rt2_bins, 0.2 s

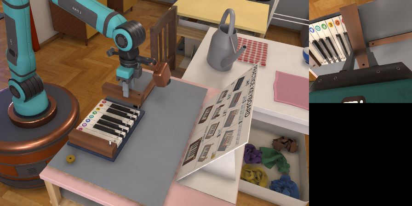R 732 -38 118, 0 0 -100, -12 99 0, 33. Camera 1153 -713 731, -32 70 -64, 88 47 8

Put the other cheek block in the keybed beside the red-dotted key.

0 128 128 124 128 128 128 200
